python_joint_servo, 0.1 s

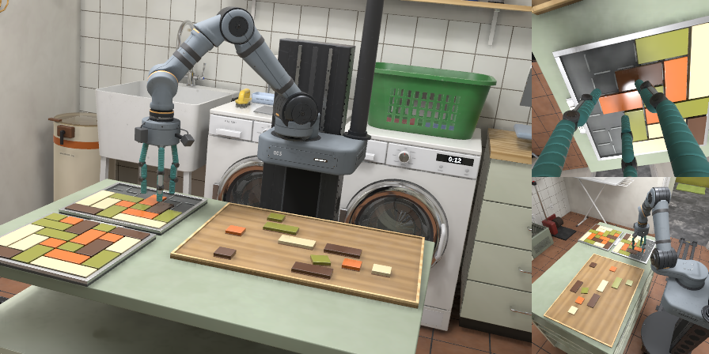R joints -11 66 35 105 -12 47 -8, 426 -272 44, 0 1 -100, 86 51 0, 71. Torso joints 703. Camera 1891 456 573, -92 -27 -27, -31 95 9
arm.servo_j([-0.188, 1.147, 0.612, 1.834, -0.209, 0.817, -0.141])
arm.gripper.move(0.071)
torso.move(0.703)

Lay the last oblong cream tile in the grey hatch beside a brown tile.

arm.servo_j([-0.256, 1.153, 0.553, 1.898, -0.206, 0.810, -0.119])
arm.gripper.move(0.072)
